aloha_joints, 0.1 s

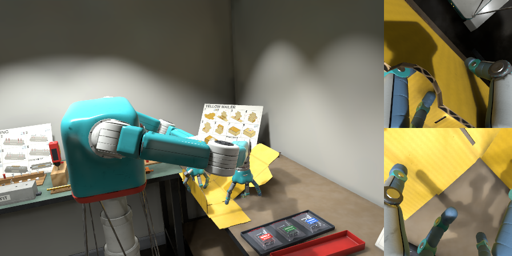R joints 69 37 -76 82 78 -79 57, 495 -158 866, 0 0 -100, 100 3 0, 126, tips 0 -73 123, 95 0 109, 0 73 123, 7 0 111. L joints 56 26 -70 101 59 -91 83, 370 67 835, 1 0 -100, -100 -3 -1, 59, tips 0 37 123, 36 0 123, 0 -35 123, -37 0 123. Torso joints 491. Base. Camera 27 -1158 1461, 26 93 -26, 95 -29 -8
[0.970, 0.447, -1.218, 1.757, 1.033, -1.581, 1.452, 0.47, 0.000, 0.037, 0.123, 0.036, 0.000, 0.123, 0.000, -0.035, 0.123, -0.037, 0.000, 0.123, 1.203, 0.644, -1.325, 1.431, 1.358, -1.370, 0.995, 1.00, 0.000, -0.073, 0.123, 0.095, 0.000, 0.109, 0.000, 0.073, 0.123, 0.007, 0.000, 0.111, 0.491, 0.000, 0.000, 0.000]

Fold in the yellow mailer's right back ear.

[0.958, 0.440, -1.231, 1.724, 1.026, -1.560, 1.430, 0.34, 0.000, 0.025, 0.120, 0.047, 0.000, 0.125, 0.000, -0.037, 0.123, -0.042, 0.000, 0.125, 1.156, 0.764, -1.323, 1.593, 1.339, -1.363, 1.034, 1.00, 0.000, -0.072, 0.123, 0.094, 0.000, 0.109, 0.000, 0.073, 0.123, 0.007, 0.000, 0.111, 0.491, 0.000, 0.000, 0.000]
